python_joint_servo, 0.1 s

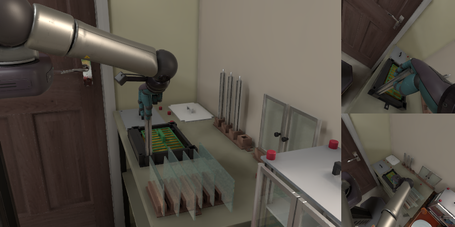R joints 79 85 70 98 -35 63 -95, 425 -94 179, 1 18 -98, 1 98 18, 14, tips 14 35 123, 25 62 126, 6 65 125, -10 43 58, -22 41 53. Torso joints 839. Base. Camera 245 -941 506, 27 90 -35, 96 -29 -1
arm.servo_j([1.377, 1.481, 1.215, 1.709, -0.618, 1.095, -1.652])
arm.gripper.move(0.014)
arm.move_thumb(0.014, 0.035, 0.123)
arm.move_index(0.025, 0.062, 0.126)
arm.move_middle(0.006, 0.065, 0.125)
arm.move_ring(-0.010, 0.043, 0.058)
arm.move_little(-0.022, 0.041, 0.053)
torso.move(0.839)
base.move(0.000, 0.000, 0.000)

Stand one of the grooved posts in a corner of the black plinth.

arm.servo_j([1.368, 1.496, 1.193, 1.701, -0.636, 1.081, -1.656])
arm.gripper.move(0.018)
arm.move_thumb(0.014, 0.032, 0.123)
arm.move_index(0.025, 0.065, 0.126)
arm.move_middle(0.006, 0.068, 0.125)
torso.move(0.838)
